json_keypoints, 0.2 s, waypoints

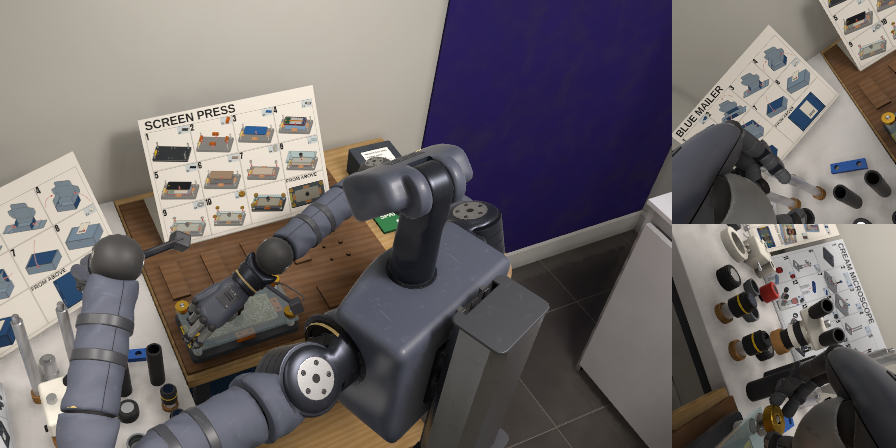R 406 146 76, 39 34 -86, -19 94 28, 19, tips 13 29 124, 23 63 125, 6 61 125, -10 43 56, -22 42 50. L 400 310 321, 0 0 -100, -97 25 0, 14, tips 15 -27 124, 15 -67 125, 6 -43 74, -10 -40 66, -21 -39 60. Base. Camera -383 739 1311, 46 -57 -68, -73 -67 7
{"right": {"points": [360.0, 106.0, 179.0, 410.0, 128.2, 70.4, 402.7, 164.6, 81.4], "thumb": [13.2, 28.6, 124.3], "index": [23.4, 63.4, 125.2], "middle": [6.5, 61.3, 124.7], "ring": [-10.1, 43.2, 55.8], "little": [-22.1, 41.9, 50.5]}, "left": {"points": [400.4, 310.4, 441.0, 383.6, 314.5, 321.0, 416.1, 306.0, 320.9], "thumb": [15.0, -26.6, 124.1], "index": [15.0, -67.3, 125.4], "middle": [5.9, -43.3, 73.7], "ring": [-10.1, -40.4, 66.0], "little": [-21.3, -38.8, 59.8]}, "base": [0.0, 0.0, 0.000]}

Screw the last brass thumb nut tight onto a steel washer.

{"right": {"points": [350.3, 122.6, 176.9, 405.4, 136.1, 70.4, 407.6, 159.0, 77.2], "thumb": [18.4, 46.1, 119.4], "index": [21.7, 52.9, 122.2], "middle": [6.5, 57.1, 123.0], "ring": [-10.3, 42.8, 55.4], "little": [-21.7, 41.9, 50.4]}, "left": {"points": [400.9, 310.5, 440.9, 384.0, 314.6, 320.9, 416.6, 306.1, 320.8], "thumb": [15.2, -26.5, 124.2], "index": [14.8, -67.0, 125.4], "middle": [5.8, -43.2, 73.2], "little": [-20.5, -38.9, 59.3]}, "base": [0.1, 0.0, 0.000]}
